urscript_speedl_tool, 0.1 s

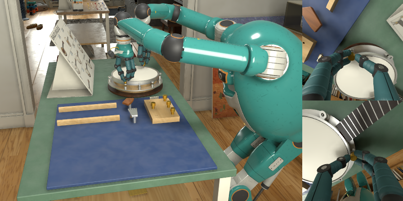R -36 479 1535, 1 100 0, 36 0 93, 7, tips 0 -13 145, 12 12 146, -12 11 146. L -110 480 1318, 0 100 0, -72 0 70, 7, tips 0 13 145, 12 -11 146, -12 -12 146. Base. Camera 568, 0 41 91, 100 0 0

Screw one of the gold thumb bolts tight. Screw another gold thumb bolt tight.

speedl(in_tool([0.005, -0.002, 0.004, -0.01, 0.01, 2.06]), a=5) # right
rq_move(255) # right
set_thumb([0.000, 0.000, 0.000]) # right
set_index([0.000, 0.000, 0.000]) # right
set_middle([0.000, 0.000, 0.000]) # right
speedl(in_tool([-0.005, 0.002, -0.005, 0.00, 0.00, 2.08]), a=5) # left
rq_move(255) # left
set_thumb([0.000, 0.000, 0.000]) # left
set_index([0.000, 0.000, 0.000]) # left
set_middle([0.000, 0.000, 0.000]) # left
set_base([0.000, 0.000, 0.00])
